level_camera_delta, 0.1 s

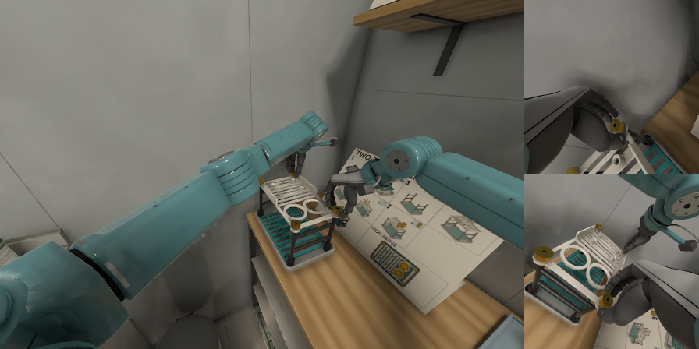R 211 319 381, -1 100 0, -34 -1 94, 32, tips 15 23 125, 24 70 126, 7 70 125. L 122 319 594, 0 100 1, 28 1 -96, 32, tips 15 -23 124, 23 -70 126, 6 -70 125. Base. Head 34 29. Camera 509, 0 49 87, 100 0 0

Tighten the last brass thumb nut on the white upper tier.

R500501500500500500499t500502500i500498500m500499500 L500501500500500500499t500498500i500502500m500502500 B500500500
